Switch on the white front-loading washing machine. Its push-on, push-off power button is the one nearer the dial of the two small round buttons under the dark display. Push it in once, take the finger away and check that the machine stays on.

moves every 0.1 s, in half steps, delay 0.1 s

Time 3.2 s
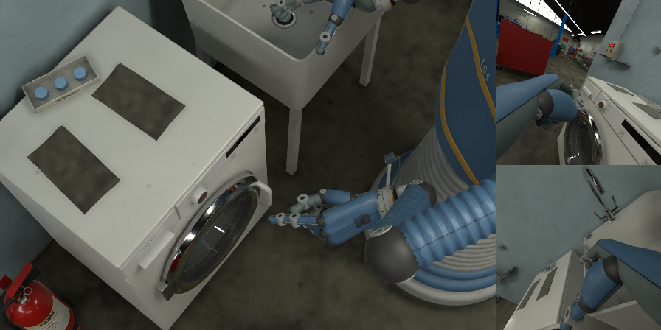C566 R516908536427532439438507578154t526483696i537667699m507668700r478668694e576825631 L512944426430553547562515577000t556377652i549331698m509436603r482440595e554840357

L482562630498496499500
L477558629
L470554629499498497500
L464550628499498497500
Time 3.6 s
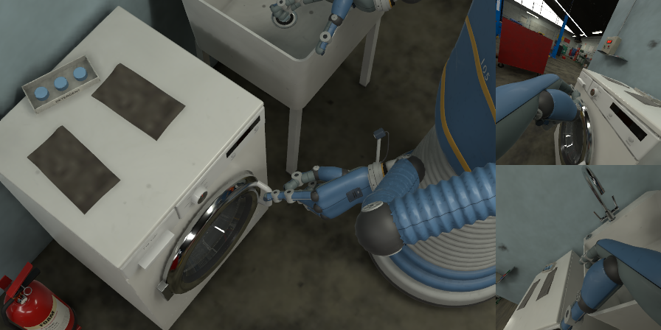C566 R516908536427532439438507578154t526483696i537667699m507668700r478668694e575825631 L508954446428554545560515578000t556377652i549331698m509436603r482440595e553853374

L455542620499498497500
L449534610
L447524592
L448512569
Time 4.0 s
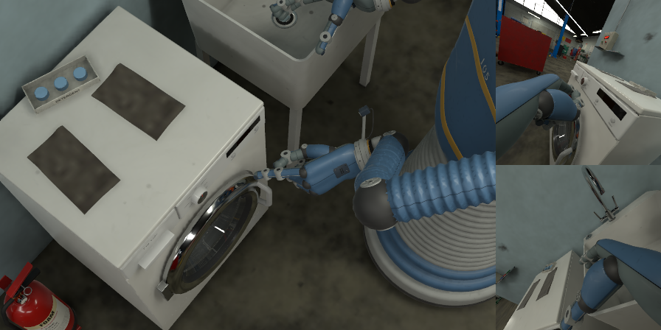C566 R516908536427532439438507578154t526483696i537667699m507668700r478668694e575825631 L500961465428554544559515579000t556377652i549331698m509436603r482440595e554861390

L461504544
L477498523
hold
hold
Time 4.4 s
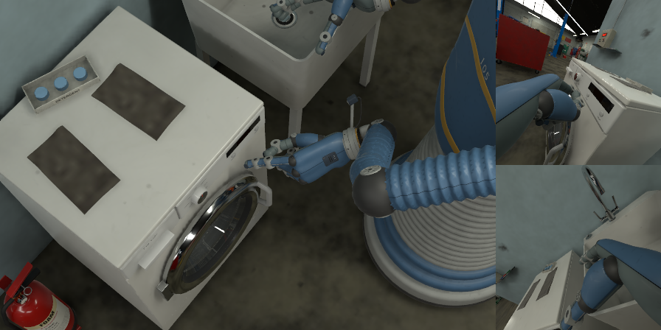C566 R516908536427532439438507578154t526483696i537667699m507668700r478668694e575825631 L495962471428555544559515579000t556377652i549331698m509436603r482440595e554861395

hold
hold
hold
hold
L502496497
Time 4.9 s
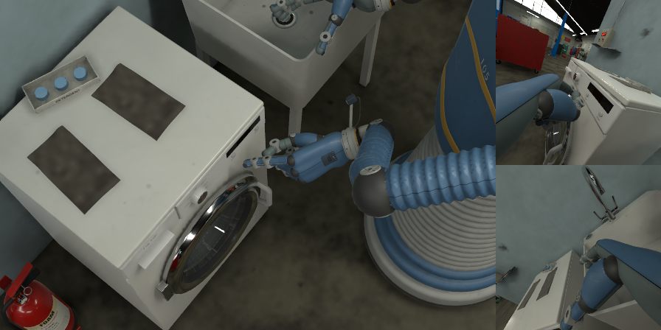C566 R516908536427532439438507578154t526483696i537667699m507668700r478668694e575825631 L495962471429555544560515579000t556377652i549331698m509436603r482440595e553861394

L503494495
hold
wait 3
L497496501
L495496501
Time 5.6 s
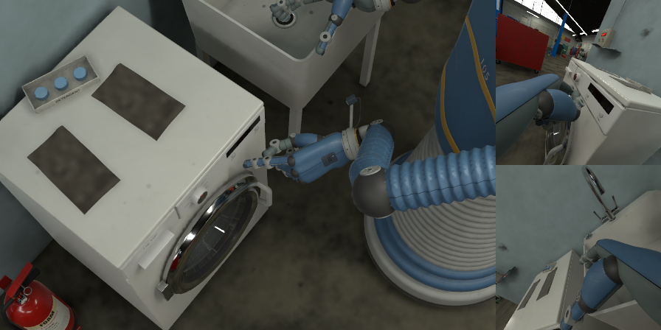C566 R516908536427532439438507578154t526483696i537667699m507668700r478668694e575825631 L495962470429555544560515579000t556377652i549331698m509436603r482440595e553860394

L489496503
L489496503
L486494503
L488494504
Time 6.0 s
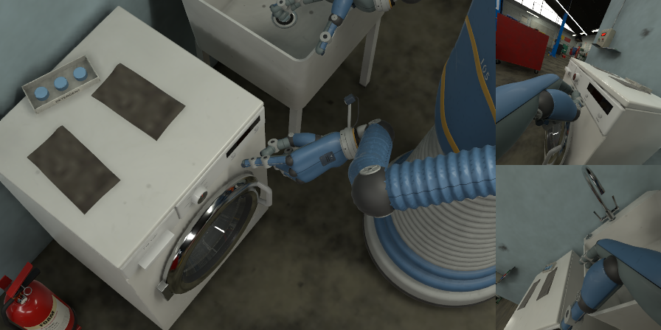C566 R516908536427532439438507578154t526483696i537667699m507668700r478668694e575825631 L493962471429555544560515579000t556377652i549331698m509436603r482440595e553860394

L488494504
L488496504
L488496504
L487496506
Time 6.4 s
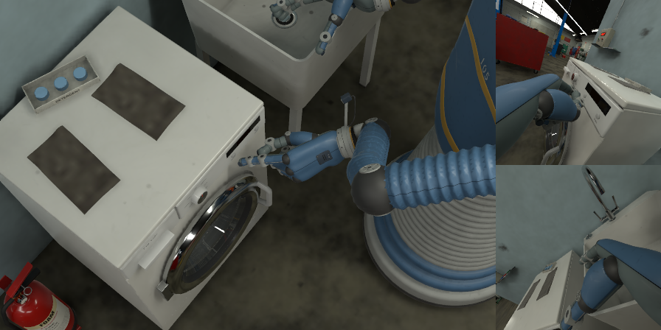C566 R516908536427532439438507578154t526483696i537667699m507668700r478668694e575825631 L491961472429555544560515579000t556377652i549331698m509436603r482440595e553859395

L487494506
L489494507
L490496508
L490496508
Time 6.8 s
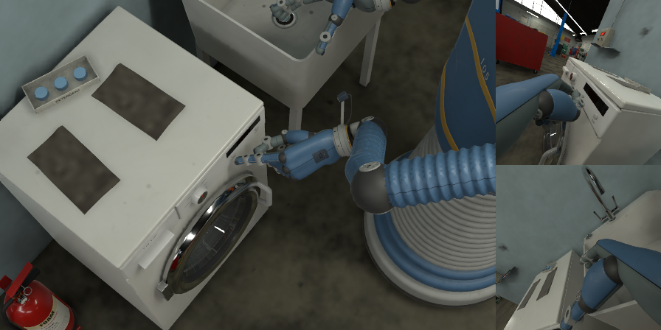C566 R516908536427532439438507578154t526483696i537667699m507668700r478668694e575825631 L489961473429555544560515579000t556377652i549331698m509436603r482440595e553859396

L490496508
L490496508
L490496508
L489496510i501493496
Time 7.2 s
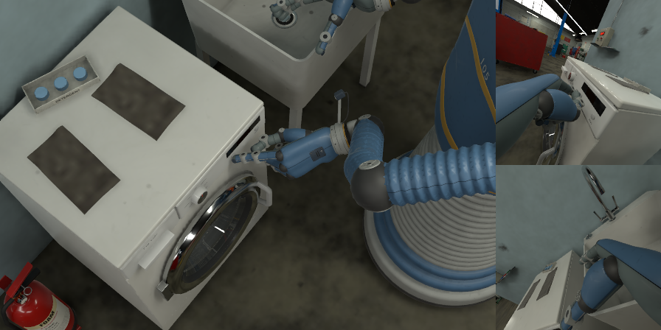C566 R516908536427532439438507578154t526483696i537667699m507668700r478668694e575825631 L487961475429555544560515579000t556377652i549331698m509436603r482440595e553859397

L489496510i501493495
L501496498500500500500i502492495
Li503494494
Li503495495
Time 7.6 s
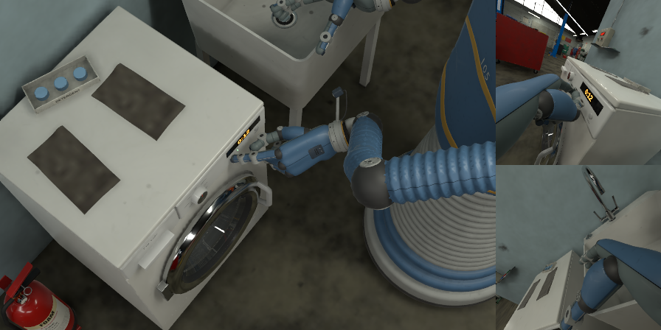C566 R516908536427532439438507578154t526483696i537667699m507668700r478668694e575825631 L486961476428554543559515580000t556376652i549325694m509436603r482440595e553860398

Li502497496
L504498498i500500501
Li499504503
Li499504503
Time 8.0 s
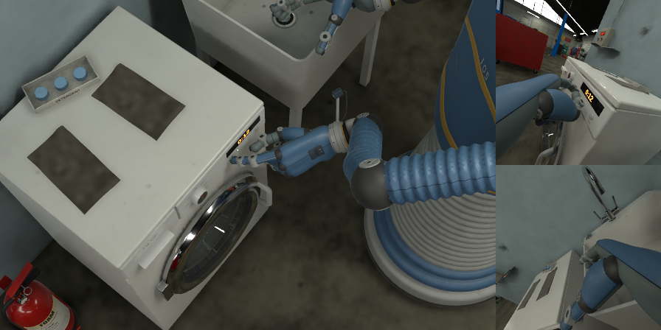C566 R516908536427532439438507578154t526483696i537667699m507668700r478668694e575825631 L487961475428555544559515579000t556376652i551322691m509436603r482440595e553859398

L514498488i499501501
L536498472i500501501
L558488444i500500501
L573476418
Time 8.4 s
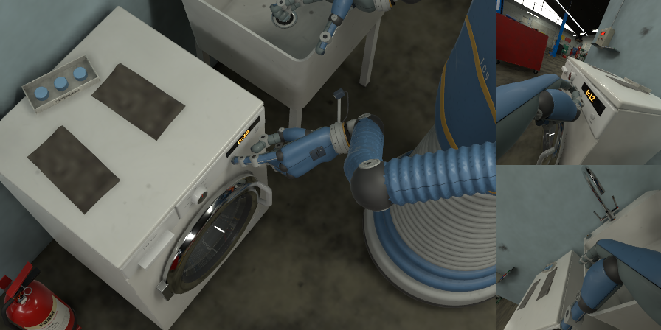C566 R516908536427532439438507578154t526483696i537667699m507668700r478668694e575825631 L489961473429555543559515579000t556376652i550325693m509436603r482440595e553859395

L578462395
L581456386
L576458391
L564464406
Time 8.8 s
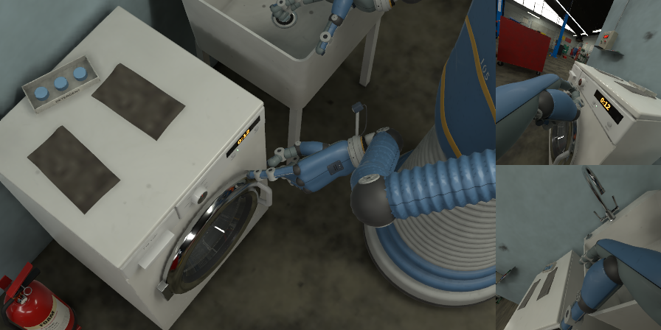C566 R516908536427532439438507578154t526483696i537667699m507668700r478668694e575825631 L502956458429555544560515579000t556376652i550325694m509436603r482440595e551854382

L546474432
L527484460
hold
hold
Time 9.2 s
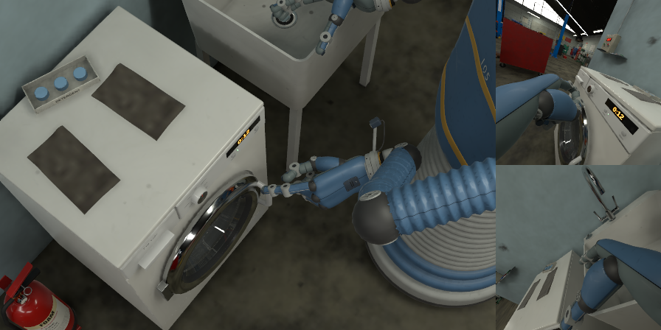C566 R516908536427532439438507578154t526483696i537667699m507668700r478668694e575825631 L509952447429555544560515579000t556376652i550325694m509436603r482440595e552851375

hold
hold
Lt499503504i499500500m500500502
Lt497526526i496502502m500505519r500502509
Lt489564546i491505504m499479568r499499547
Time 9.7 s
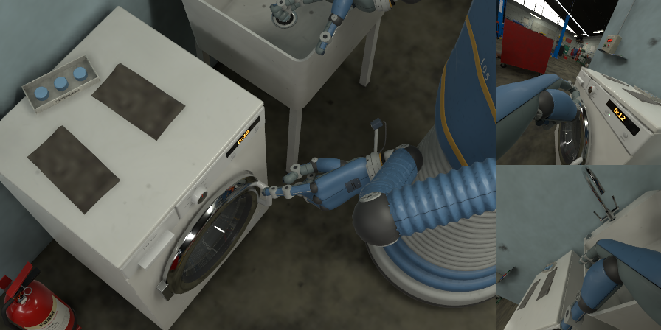C566 R516908536427532439438507578154t526483696i537667699m507668700r478668694e575825631 L509952447428555544559515579000t556379655i549325694m509436605r482440596e552852375

Lt481619540i489508504m498425589r497460587
Lt478608517m498409565r496404582
Lt482568497m499424523r498399543
Lt489528493r499437507
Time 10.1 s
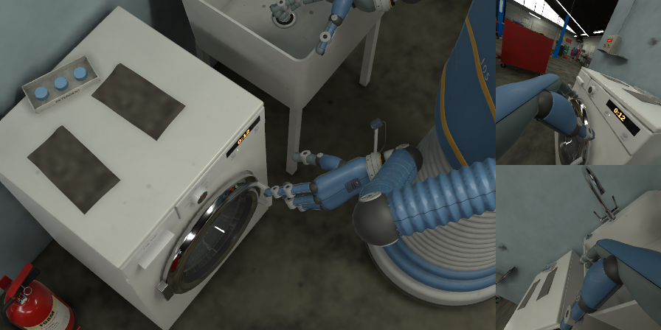C566 R516908536427532439438507578154t526483696i537667699m507668700r478668694e575825631 L509952447428555543559515579130t534501701i538332698m507358700r478374695e552852376

Lm500483499r500476497
Lr500492499
hold
Lt500501500m500499500r500499500
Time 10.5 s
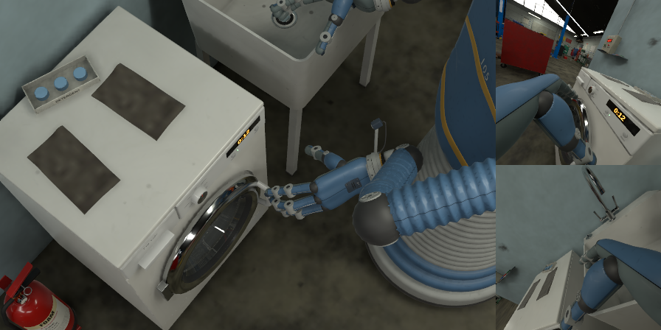C566 R516908536427532439438507578154t526483696i537667699m507668700r478668694e575825631 L509952447428555544559515579154t527517696i538332698m507333699r478332694e552852376

hold
hold
hold
hold
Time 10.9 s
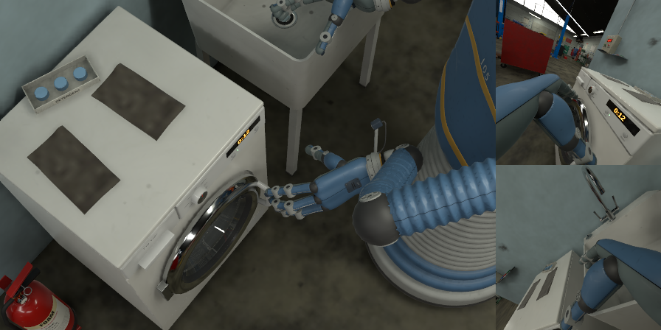C566 R516908536427532439438507578154t526483696i537667699m507668700r478668694e575825631 L509952447428555544559515579154t526518696i538332698m507332699r478332694e552852375

hold
hold
hold
hold
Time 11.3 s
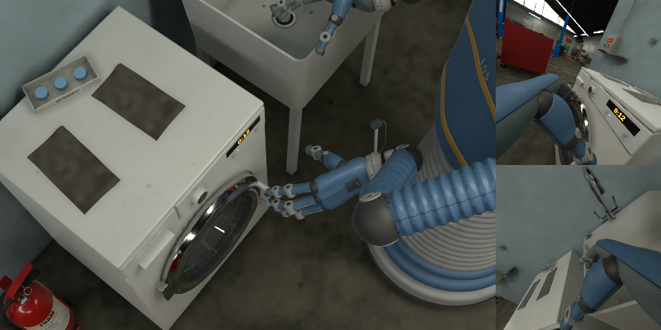C566 R516908536427532439438507578154t526483696i537667699m507668700r478668694e575825631 L509952447428555544559515579154t526518696i538332698m507332699r478332694e552852375

done
